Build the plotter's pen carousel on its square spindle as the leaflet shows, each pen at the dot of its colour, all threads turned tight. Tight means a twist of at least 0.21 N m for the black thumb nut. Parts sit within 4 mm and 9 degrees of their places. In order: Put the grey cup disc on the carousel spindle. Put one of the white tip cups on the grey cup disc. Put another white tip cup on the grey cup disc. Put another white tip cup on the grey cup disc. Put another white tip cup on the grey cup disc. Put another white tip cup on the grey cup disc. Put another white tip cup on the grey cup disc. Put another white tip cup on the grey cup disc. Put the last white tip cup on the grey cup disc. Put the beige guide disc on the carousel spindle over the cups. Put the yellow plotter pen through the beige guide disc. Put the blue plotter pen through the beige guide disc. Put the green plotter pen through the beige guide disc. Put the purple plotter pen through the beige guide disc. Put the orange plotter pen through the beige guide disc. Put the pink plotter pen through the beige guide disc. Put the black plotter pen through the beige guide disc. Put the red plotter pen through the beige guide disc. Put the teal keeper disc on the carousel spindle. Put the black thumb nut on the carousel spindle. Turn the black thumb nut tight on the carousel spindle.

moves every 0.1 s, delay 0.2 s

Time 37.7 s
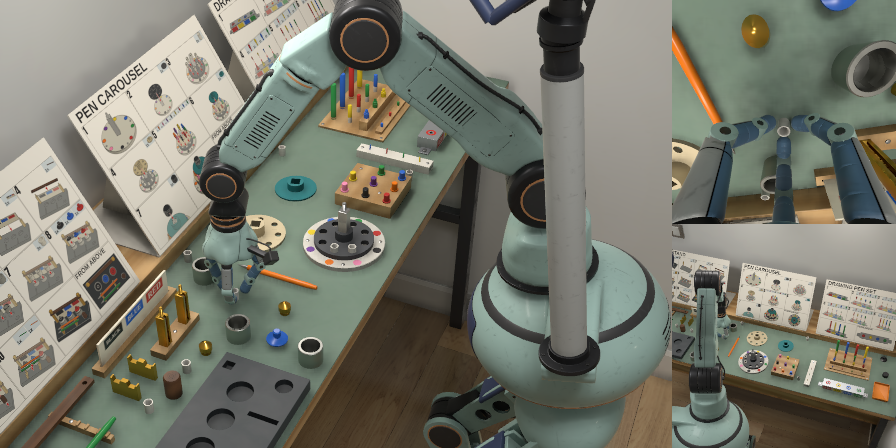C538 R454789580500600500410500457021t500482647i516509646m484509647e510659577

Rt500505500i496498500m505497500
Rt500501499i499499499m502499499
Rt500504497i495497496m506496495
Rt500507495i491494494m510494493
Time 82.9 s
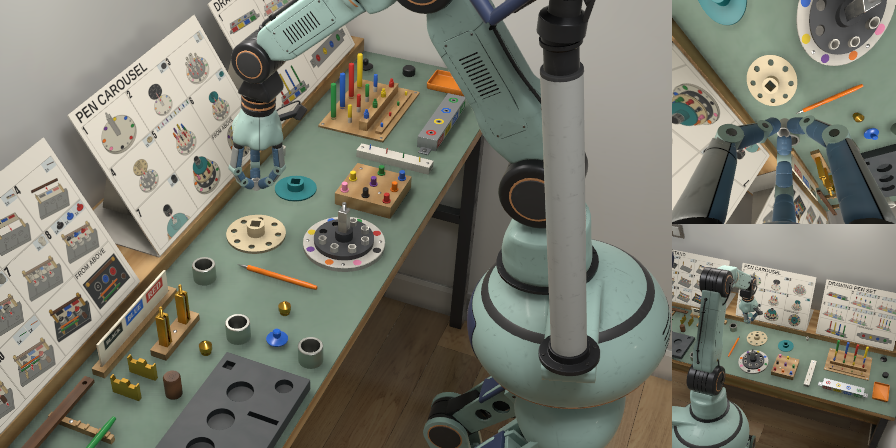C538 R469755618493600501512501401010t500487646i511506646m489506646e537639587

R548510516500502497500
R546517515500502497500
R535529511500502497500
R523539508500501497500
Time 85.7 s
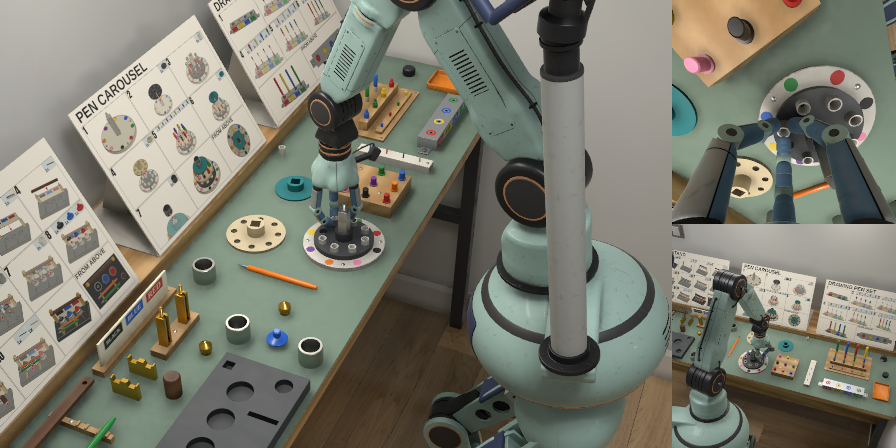C538 R499785628500600500508500400010t500487646i512506646m489506646e531647599

Rt500496500i504502500m496502500
hold
Ri502501500
Rt500498500i501501500m498501500
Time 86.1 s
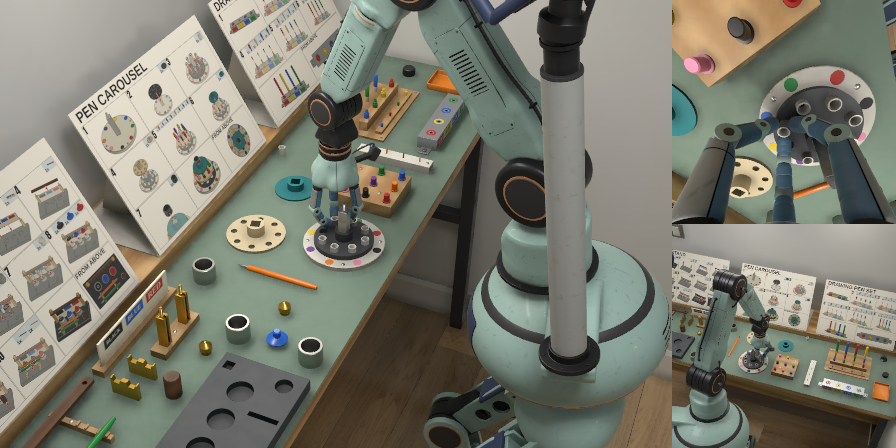C538 R499785628500600500508500400018t500483646i515508646m486508646e531647599

Ri501501500
R500495500
R500485500
R500473500
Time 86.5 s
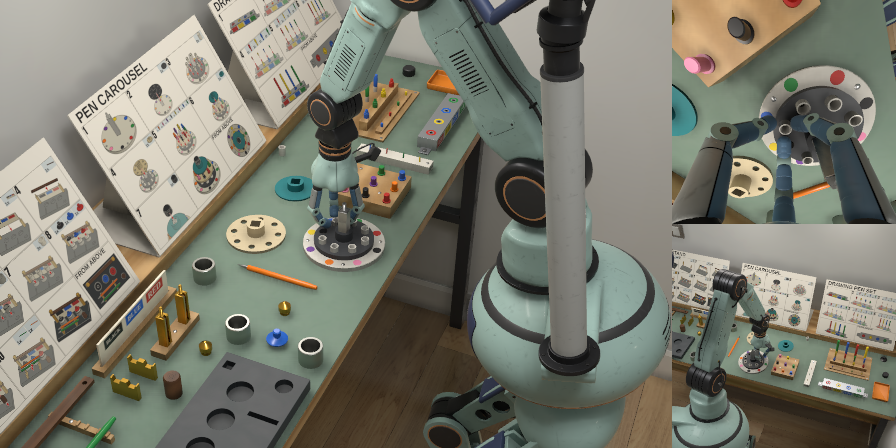C538 R499785628500600500508500400021t500481646i516509646m484509646e532646599

R501462499
R498456505
R494454514
R489462527500499501500
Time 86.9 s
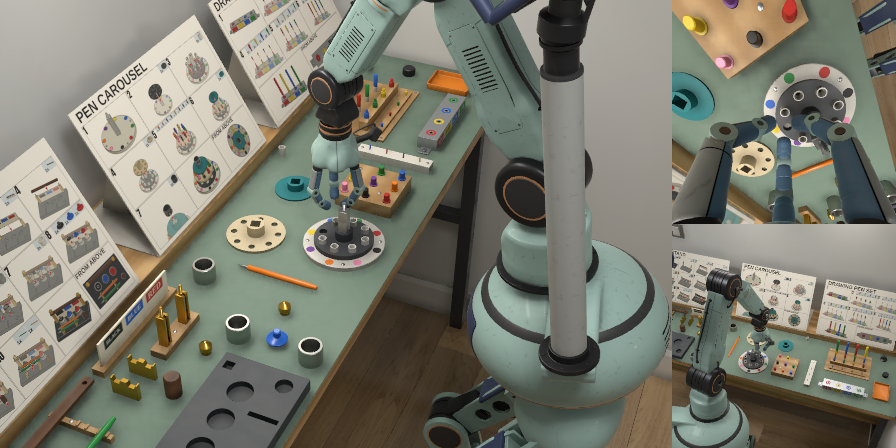C538 R499772628500600500508500400022t500481646i516509646m484509646e538641594

R483474539
R480486546500499501500
R479494550500498501500
R478497551
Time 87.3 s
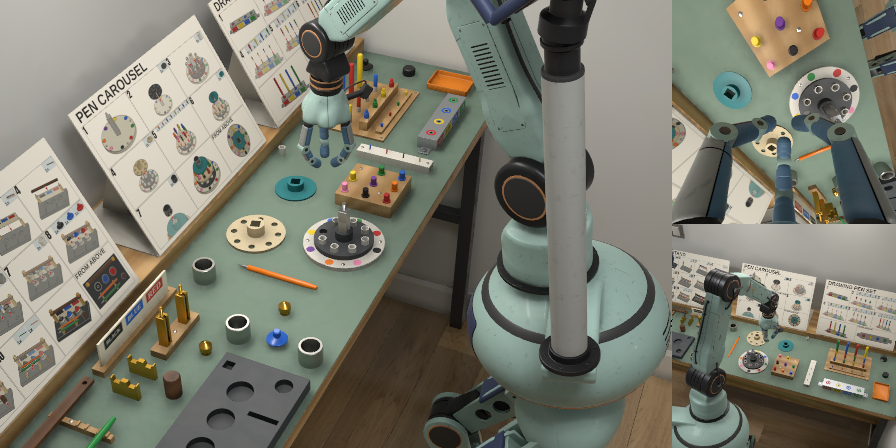C538 R492757644498600500509500400022t500481646i516509646m484509646e542640596

R478499551500499502500
R479501550501499502500
R479501549501499502500
R478503550501498502500
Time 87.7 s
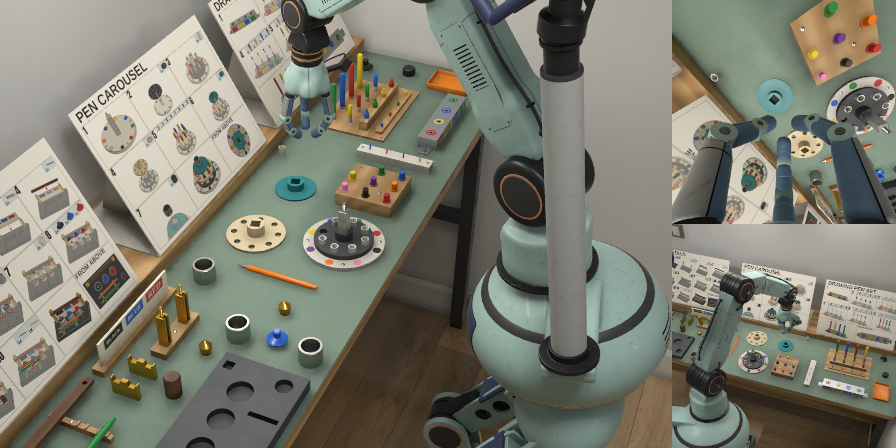C538 R483756663497600499511500401022t500481646i516509646m484509646e536647606

R478508550
R481517546501499502500
R483528539501499502500
R488537528501499502500
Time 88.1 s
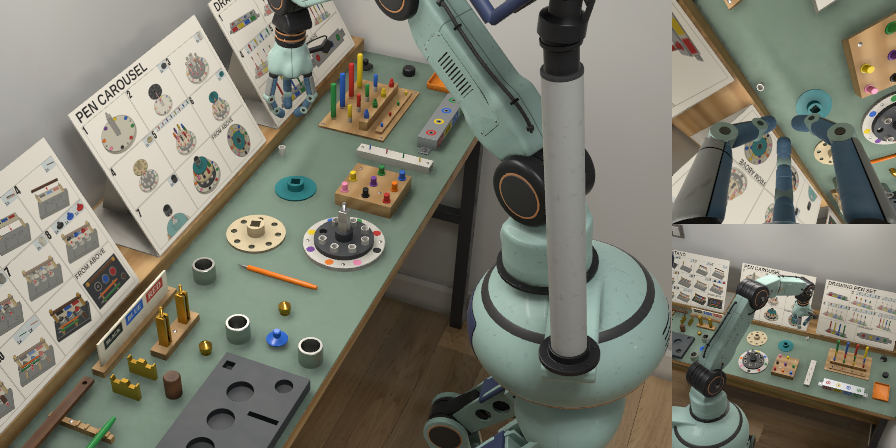C538 R474759685495600500514500401022t500481646i516509646m484509646e529661620

R494542513
R498539503
R499529499
R500518499
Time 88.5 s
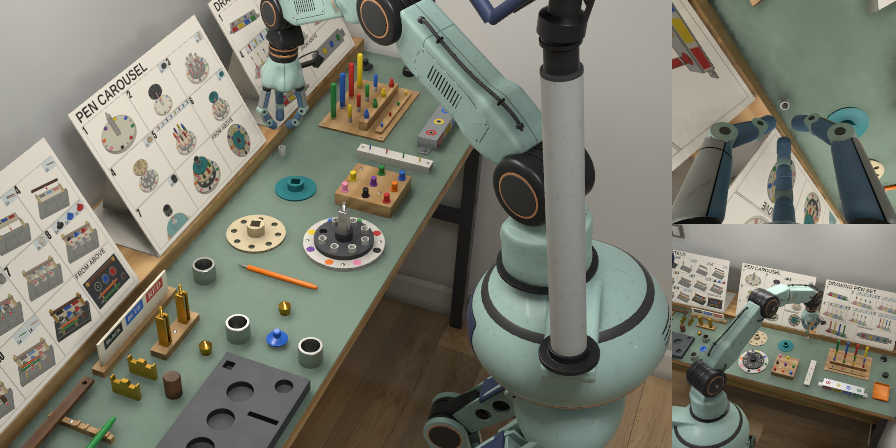C538 R470775694494600500515501401022t500481646i516509646m484509646e524678630

R500508500
hold
R500500500
hold
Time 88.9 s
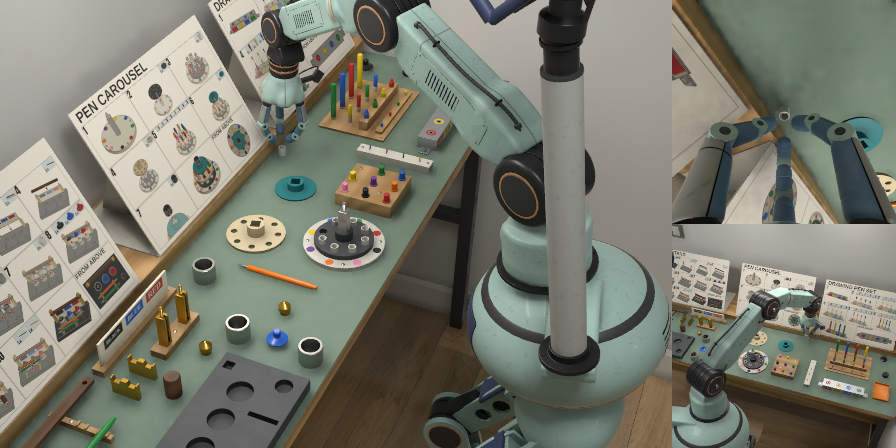C538 R470781694493600500515501401022t500481646i516509646m484509646e523681632

hold
R500501500
R500503500
R500505500
R500506500
R500506501
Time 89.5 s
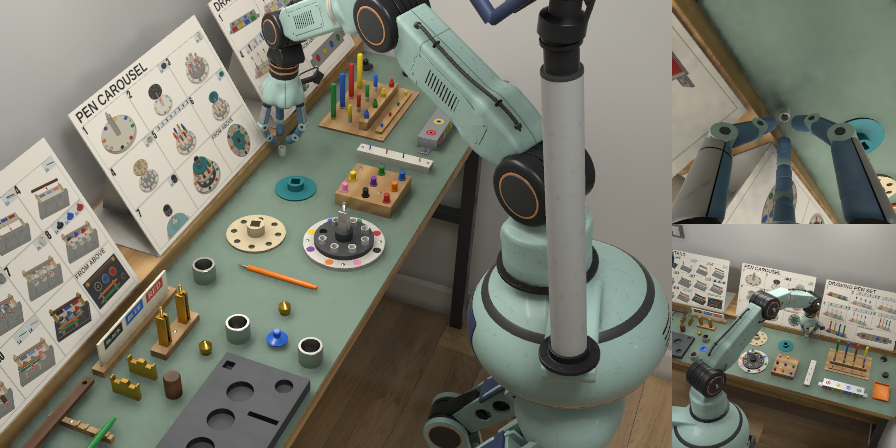C538 R470782694493600500515501401022t500481646i516509646m484509646e522681632

R501506501
R501506501
R500506500
R500506500
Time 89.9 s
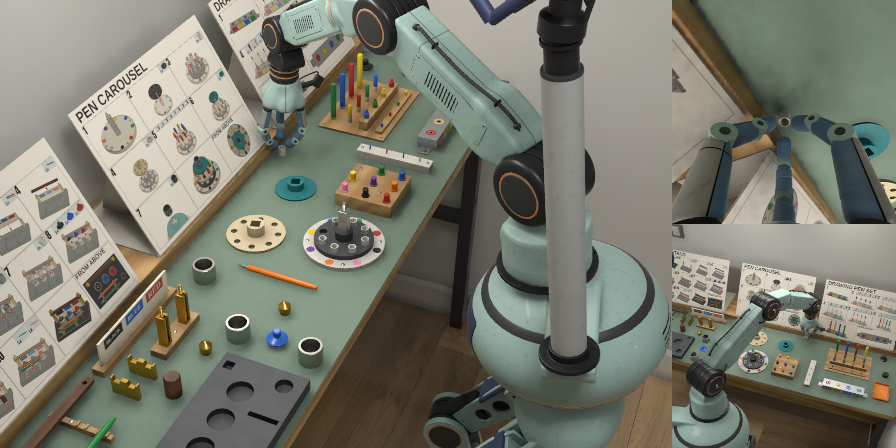C538 R470785695493600500515501401022t500481646i516509646m484509646e522683632

R500506500
R500505500
R500505500
R500506500
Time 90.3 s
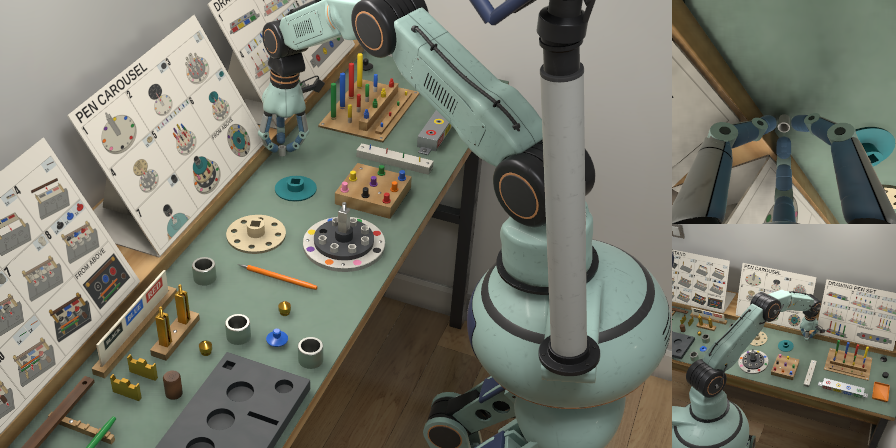C538 R470787695493600500515501401021t500481646i516509646m484510646e522685633

hold
R499502500m498499501
Rt500499501
R500500500
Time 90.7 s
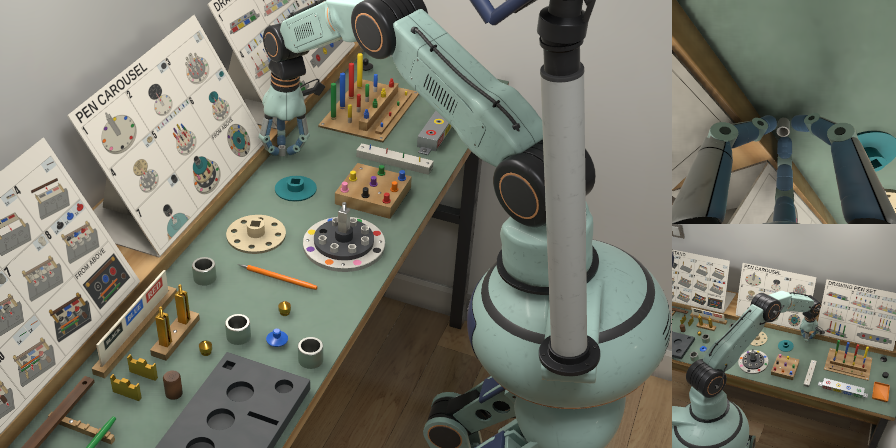C538 R470789695493600500515501401021t500482646i516509646m485510646e522685633

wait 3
Rm498499500
hold
Rt500503500i499500500m501497500
R499500501t500505500i497498501m503497500
Rt500506500m504497500
Rt500506500i496498500m504497500
Rt500506500i495497500m504497500
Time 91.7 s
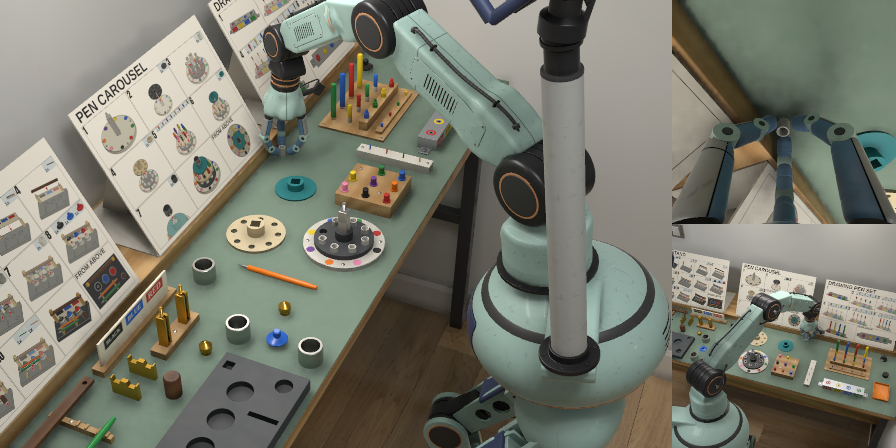C538 R470789695493600500515502401017t500484647i515508647m486509647e522685633

Rt500501499i498499499m501499499
Rt500504498i494497497m505496497
Rt500507495i490494494m509494494
Rt500509495i489493493m511493493
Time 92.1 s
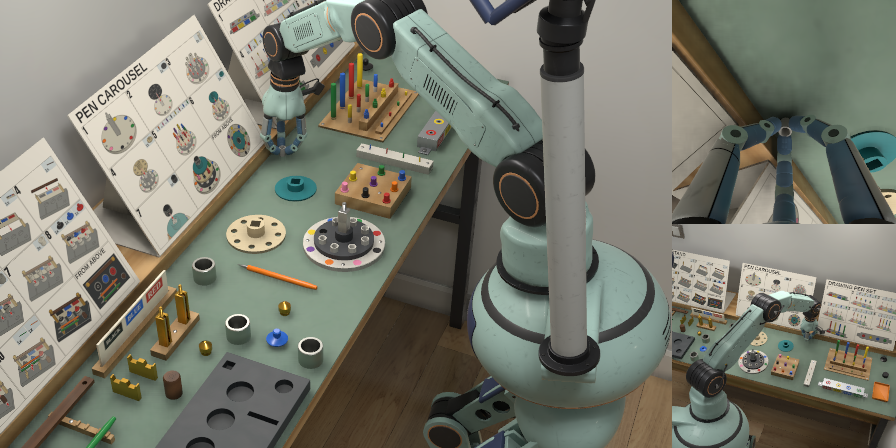C538 R470789695493600500515502401012t500487648i513507648m488508647e522685633

Rm511494494
hold
Rm510495495
hold
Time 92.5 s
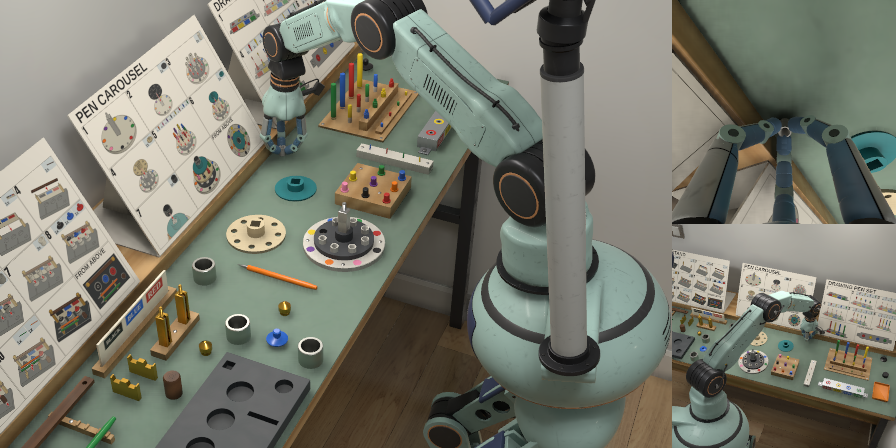C538 R470789695493600500515501401010t500488646i512507646m489506646e522685633

hold
R500493500
R500483500
R500470500
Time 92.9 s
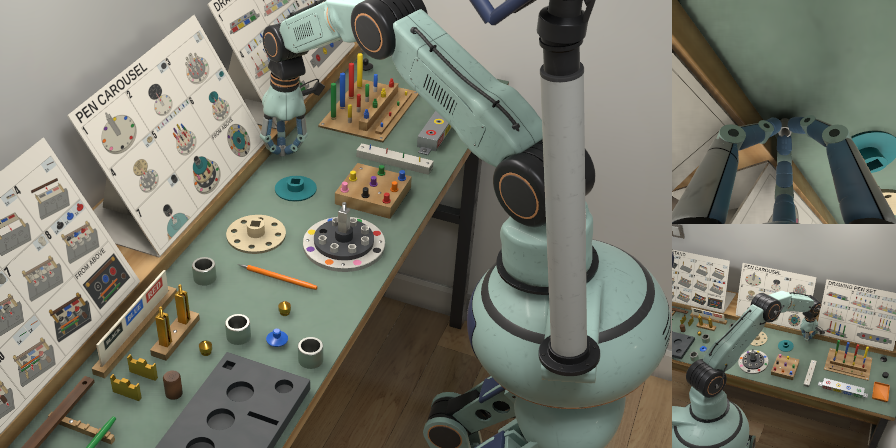C538 R470789695493600500515501401010t500488646i512507646m489507646e522685633

R500460499
R500455499500502500500
R501457498500504500500
R502466495499509500500
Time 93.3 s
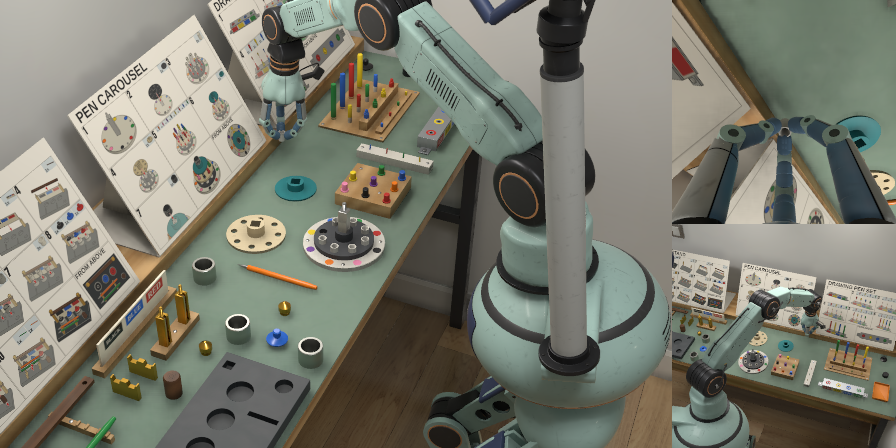C538 R470777695493600501515502401010t500488646i512507646m489507646e523679631

R502477492498515499500
R503485489498518499500
R504489486499518499500
R505491484499518500500
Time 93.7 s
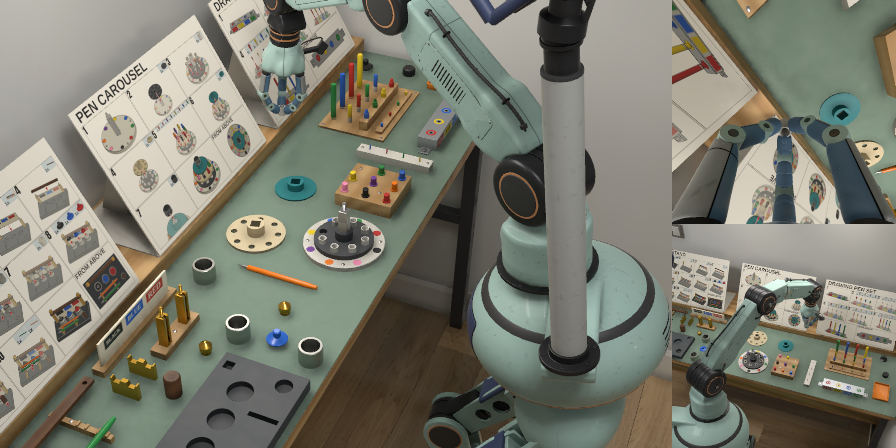C538 R471761692493600501497501400010t500488646i512507646m489507646e526669626

R505492484498519500500
R505493483498519499500
R505495483499518499500
R505496482499518500500i490492495
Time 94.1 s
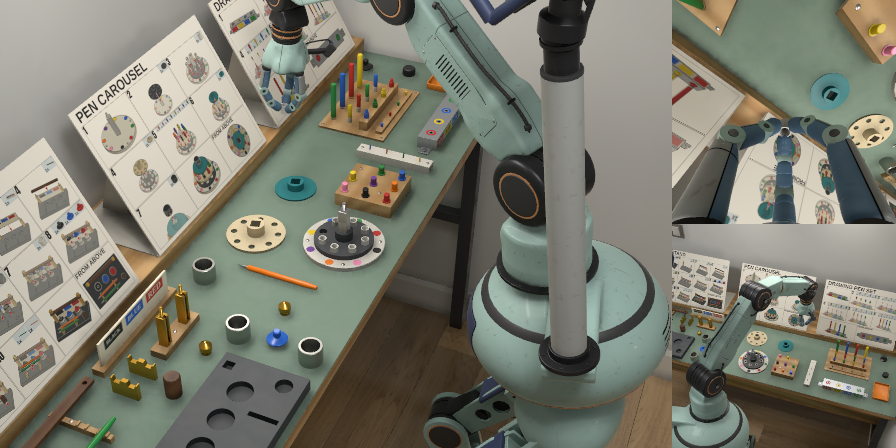C538 R473758686494600501472499404010t500488646i512507646m489507646e528664622

R506497482498519500500
R506498482498519499500
R506499482499518499500
R506499482499518499500
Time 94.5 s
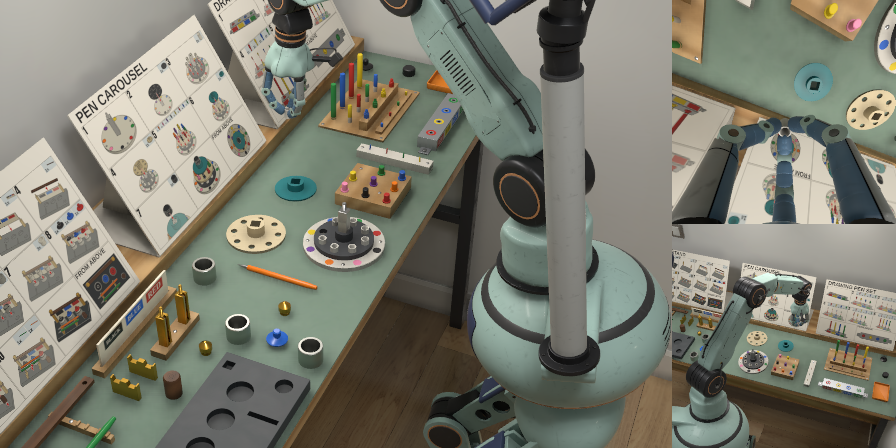C538 R475756678494600501447497415010t500488646i513507647m490507646e530657617

R505499482499519500500
R505500482499519500500
R506500482499518499500
R506499482499518499500
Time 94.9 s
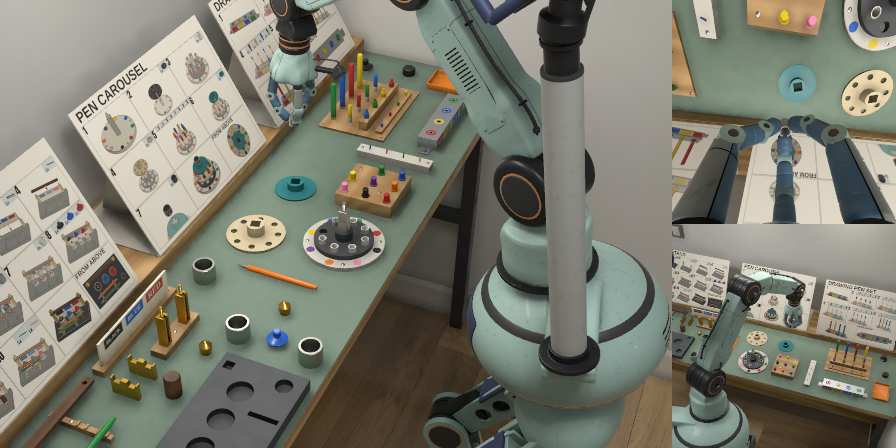C538 R478755670495600501425497434010t500488646i513506647m490507646e532652611

R505500482499518500500
R505500482499519500500i489493493m508494495
R506500481498519499500
R506500482498518499500
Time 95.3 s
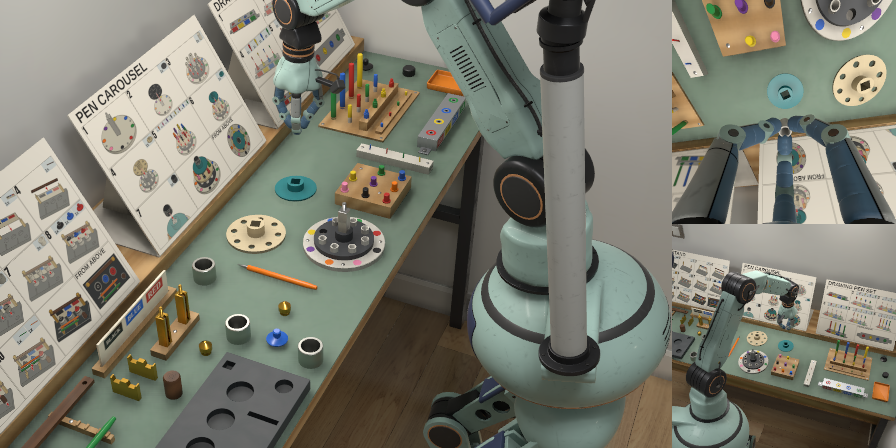C538 R480755663496600501410497457010t500488646i513506647m490507646e534648607

R506500482499518500500
R505500481499519500500
R505500482499519499500
R506500482499518499500
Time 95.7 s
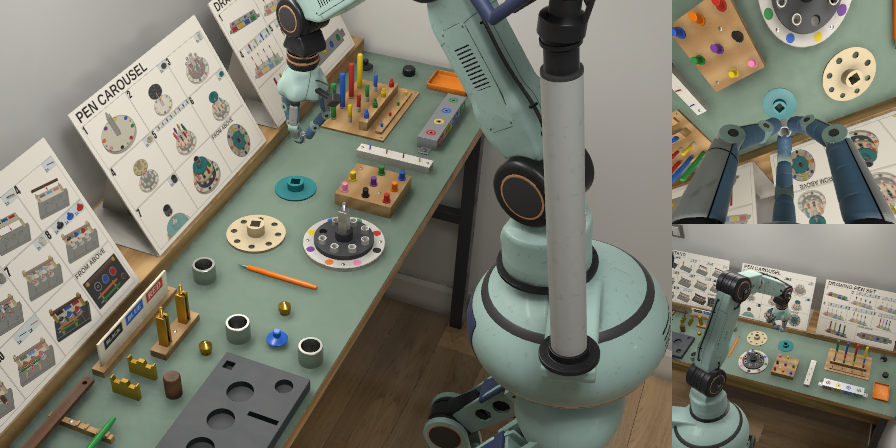C538 R483755653497600500401497488010t500488646i512506646m489507646e537644601

R506500482499518500500
R506500482499519500500
R506501482499519499500
R505502482499518499500
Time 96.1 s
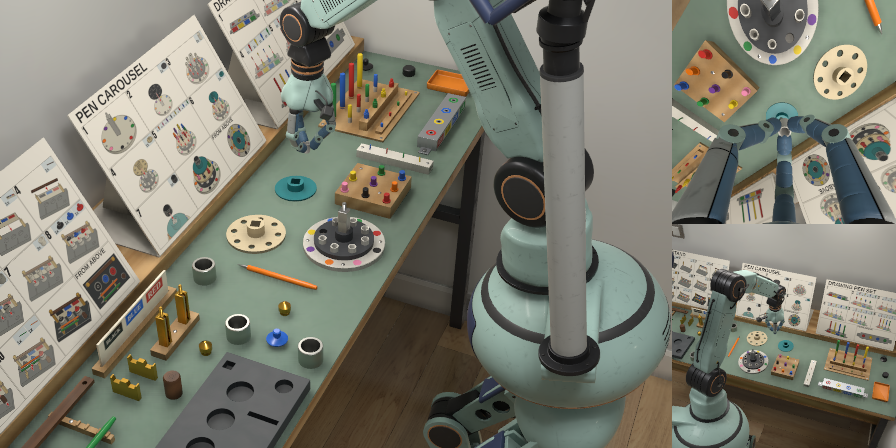C538 R485755646497600500401497513010t500488646i512506646m489507646e539642597

R505502482500518500500
R506502482500519500500
R506503482499518499500
R505504482499518499500
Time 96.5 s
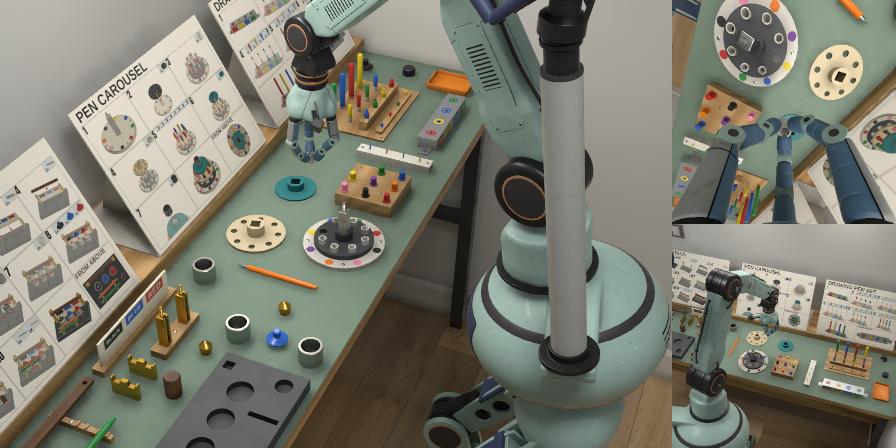C538 R488756638498600501410498543010t500488646i512506646m489507646e542638592

R505505483499519500500
R505507483499519500500
R505508483499519499500
R505510485500518499500
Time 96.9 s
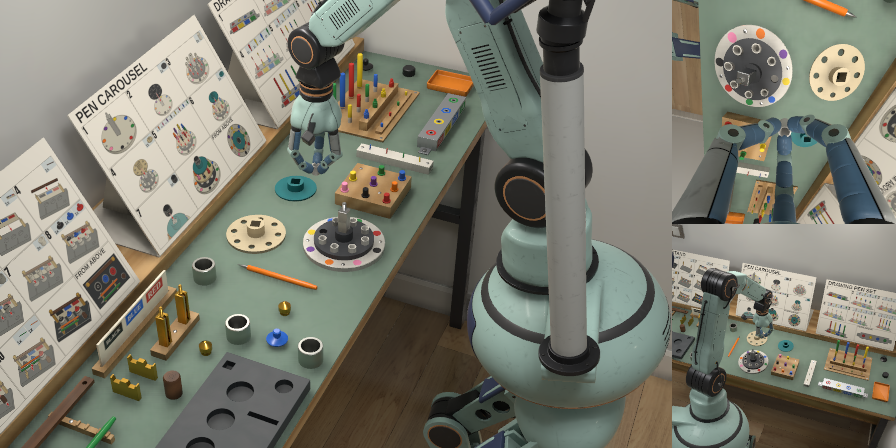C538 R490758631499600500423499564010t500488646i512506646m489507646e543637590

R504512487500518500500
R503517490500517500500
R502524493500515500500
R501532495499510500500
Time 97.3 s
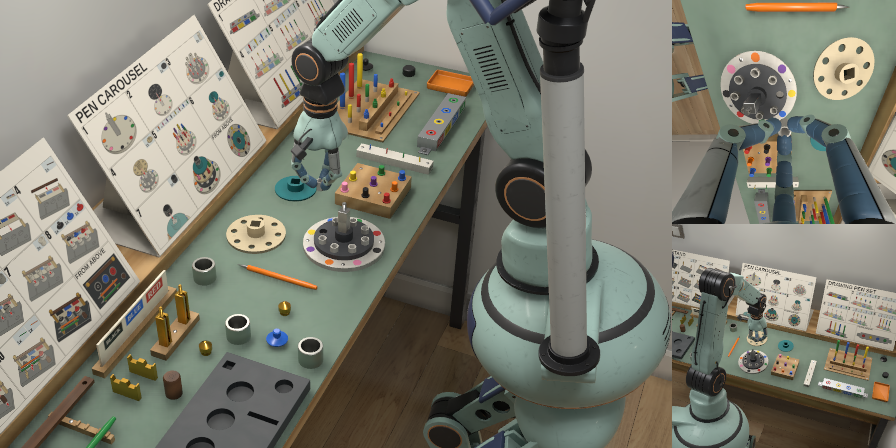C538 R492763624500600500447500585010t500488646i512506646m489507646e542638589

R500539498
R500536500
R500527500
R501515500t500509496i489494494m508493496
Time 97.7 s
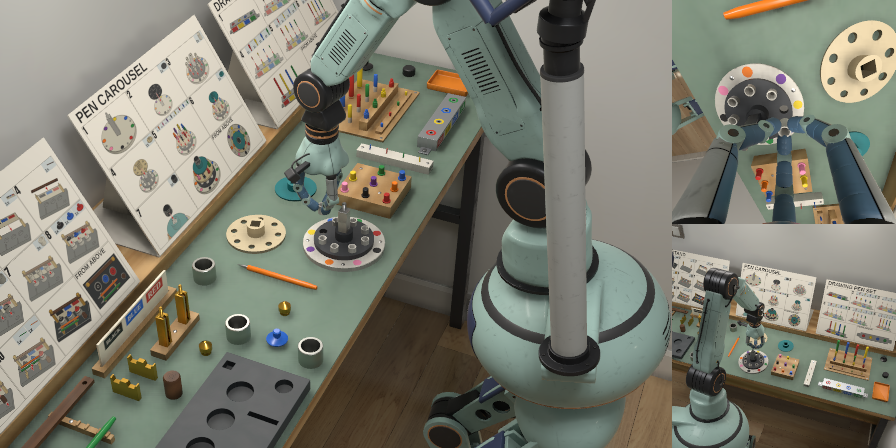C538 R493775622500600499458501591010t500488646i512506646m489507646e535642593

hold
hold
R500500500501500500500
Rm510495495
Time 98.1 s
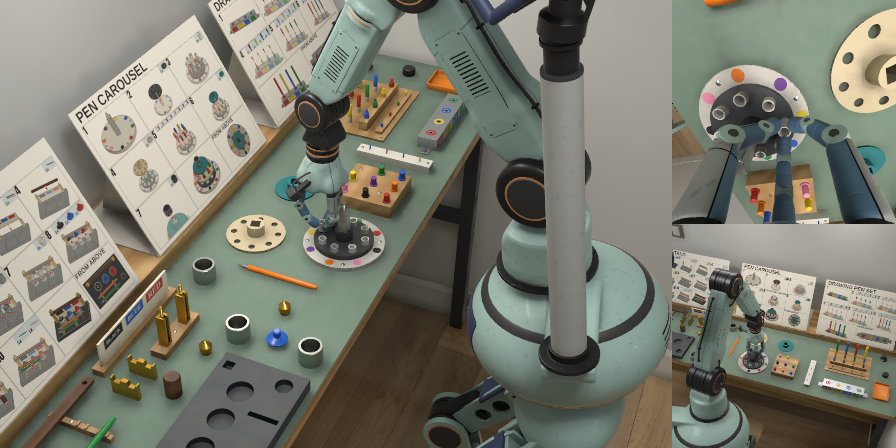C538 R493783622500600499458501591010t500488646i512507646m489506646e531646596

hold
Ri491492494
hold
hold
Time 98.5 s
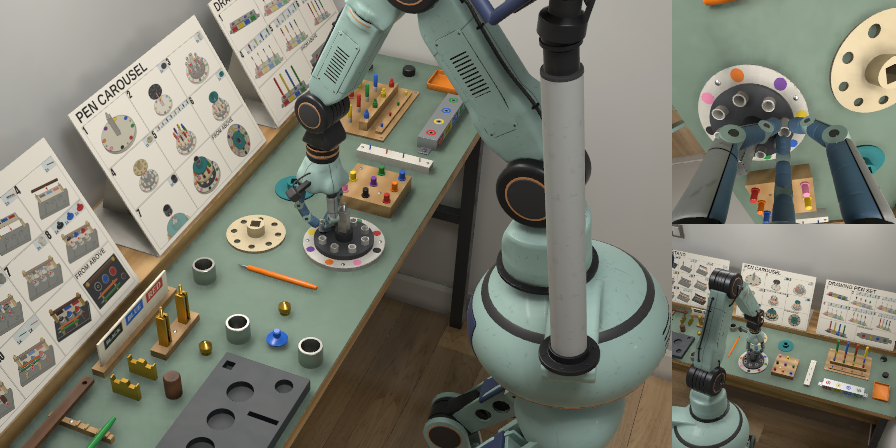C538 R493783622500600500458500591010t500488646i512507646m488506646e531646595

hold
R501501500
Rm510496494
R501502500
R500502500
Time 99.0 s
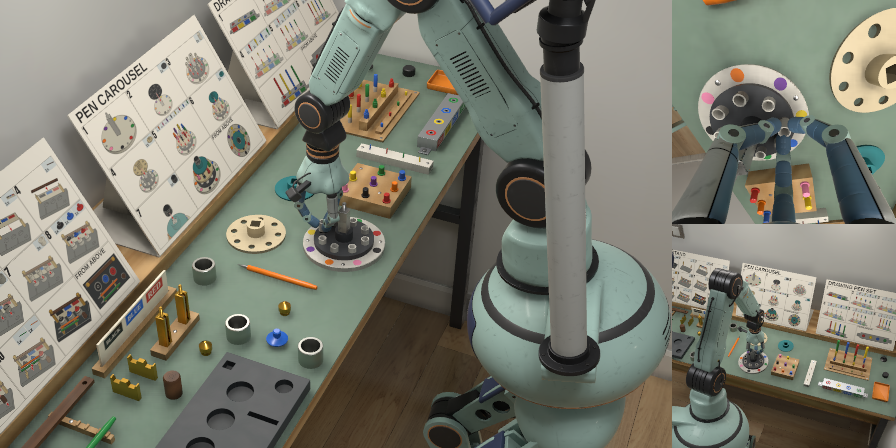C538 R493783622500600500458500591010t500488646i512507646m489506646e530646595

R500503500
R500504500
R500504500
R500503500
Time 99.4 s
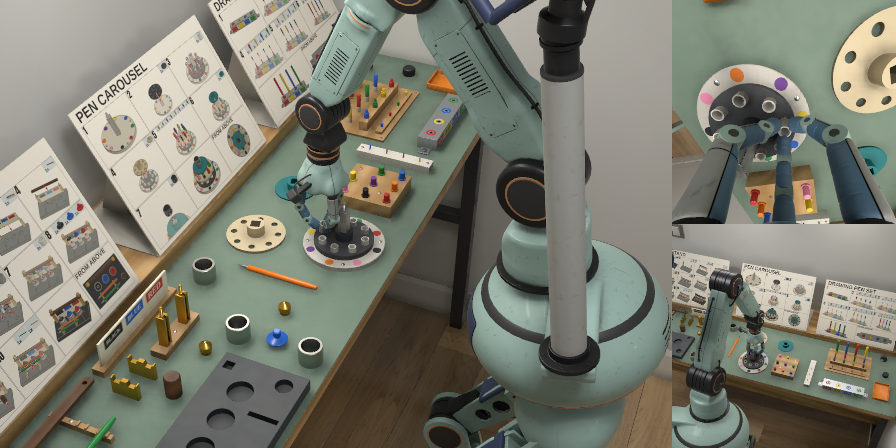C538 R493784622500600500458500591010t500488646i512507646m489506646e530647596

hold
hold
Rt500508496i491492495m508496496
Rt500504499i496497498m504498499
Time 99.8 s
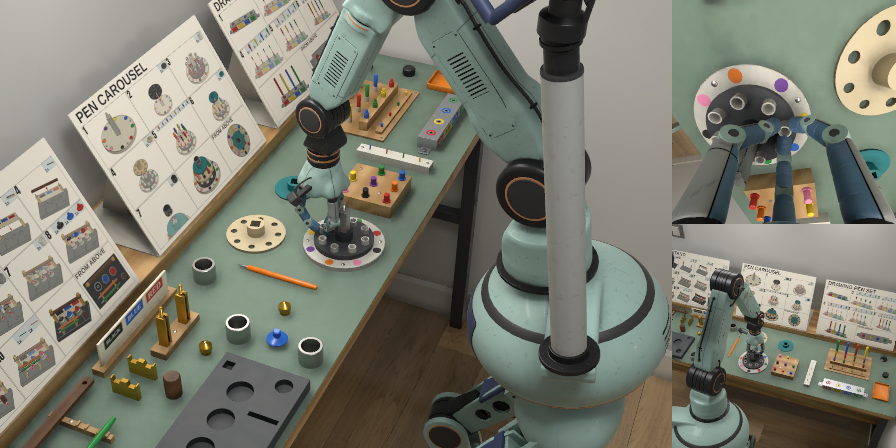C538 R494785622500600500458500591010t500488646i512507646m489506646e529647596

Rt500499500i500501500m499500500
Rt500497500i502502500m498501500
Rt500496499i504502499m496502499
Rt500496500i504502500
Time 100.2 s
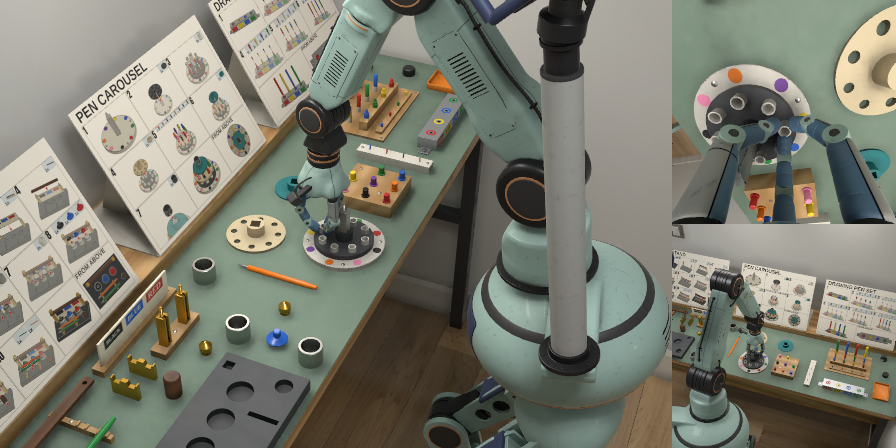C538 R494785622500600500458500591012t500486647i513507647m488507646e529647596

Rt500497500i502501500m497502500
hold
Rm497501501
R500493501m497501501
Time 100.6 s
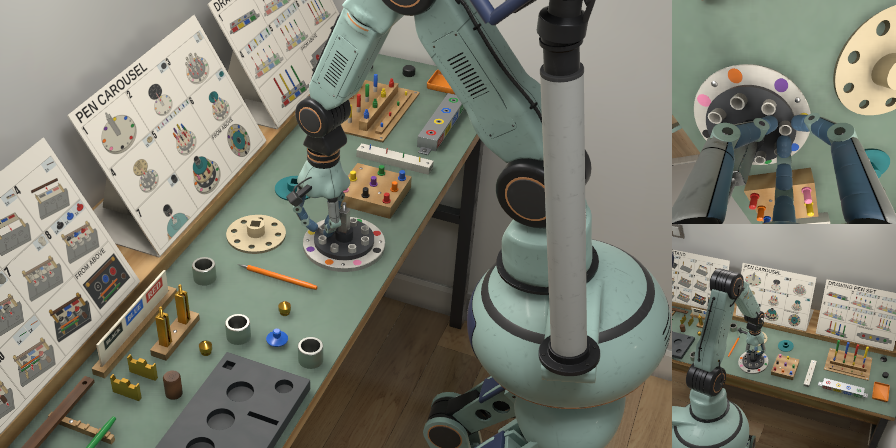C538 R494785622500600500458500591019t500482647i517509646m486508645e529647596

R500483501m497501501
R500471500t500499500m499501501
R500462500t500497500i502501500m498501500
R496455500t500487500i510506500m490506500
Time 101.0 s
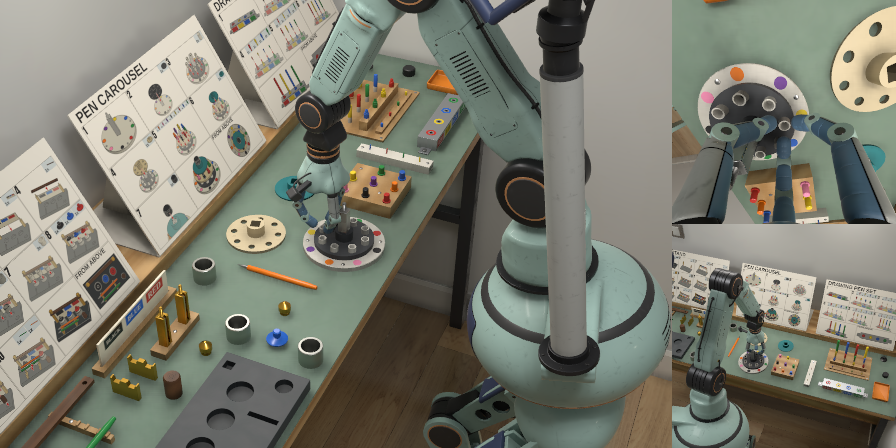C538 R493782622500600500458500591021t500482647i517509646m484509646e531645595

R489453501
R475462502
R460475504
R450489505500499499500
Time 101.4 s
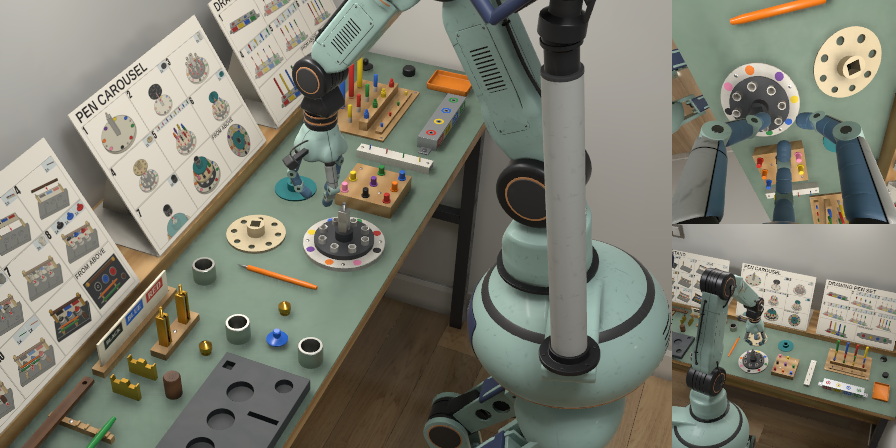C538 R490761622499600500458499591042t500470647i525514646m475514646e542637588

R448501505
R453515504
R462529504500499501500
R476539503
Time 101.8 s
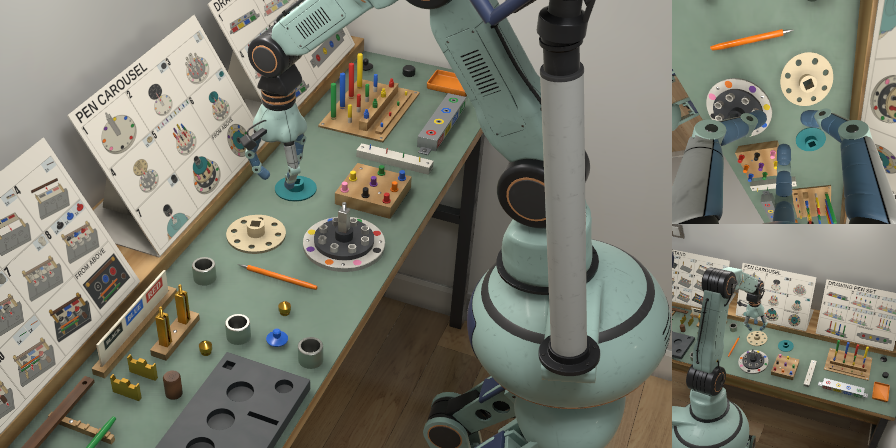C538 R472757624501600500457500590046t500469647i526515646m473515646e533643590

R490542501
R498536500
R500526500
R501515500
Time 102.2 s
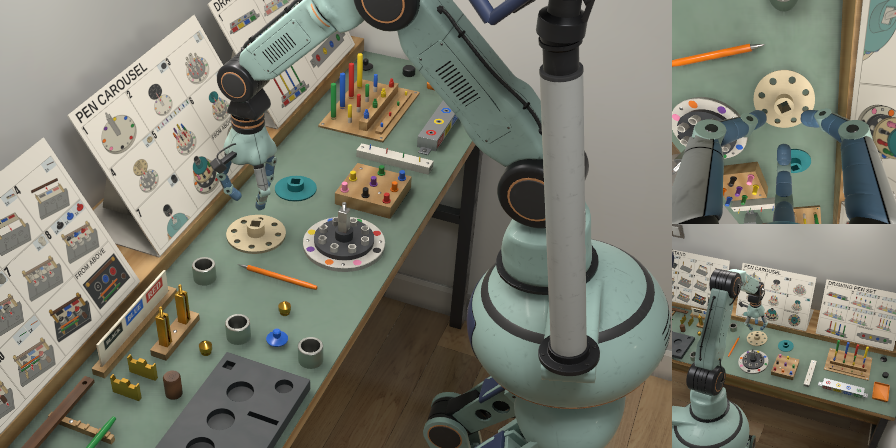C538 R460772625501600500456500590046t500469647i527515646m473515646e520654595

hold
hold
R500500500
hold
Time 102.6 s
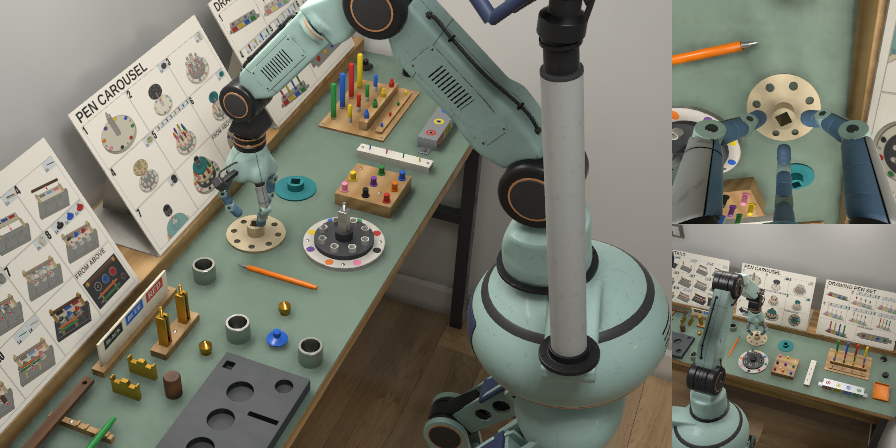C538 R461779625500600500456500590046t500469647i527515646m473515646e518657596

hold
R500508500
R500517500
R500520500
R500518500
